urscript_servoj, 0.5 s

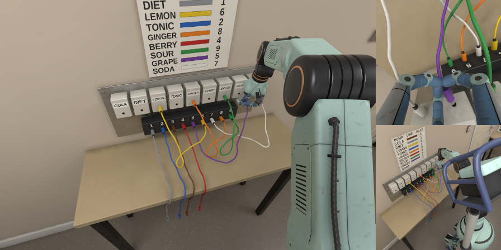R joints 24 34 68 9 61 -64, 583 -243 1033, 18 0 -98, 79 60 15, 0, tips 0 0 132, 8 9 130, -9 4 131. Torso joints 262. Base. Camera 52 187 1515, 69 -20 -69, -28 -96 0
servoj([0.4263, 0.5948, 1.1791, 0.1538, 1.0686, -1.1193])
rq_move(255)
set_thumb([0.000, 0.000, 0.132])
set_index([0.008, 0.009, 0.130])
set_middle([-0.009, 0.004, 0.131])
set_torso([0.262])
set_base([0.000, 0.000, 0.0000])

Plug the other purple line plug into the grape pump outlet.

servoj([0.4174, 0.6457, 1.0932, 0.1489, 1.1008, -1.1034])
rq_move(229)
set_thumb([0.000, 0.017, 0.115])
set_index([-0.012, -0.006, 0.110])
set_middle([0.014, -0.007, 0.109])
set_base([0.000, 0.000, -0.0001])
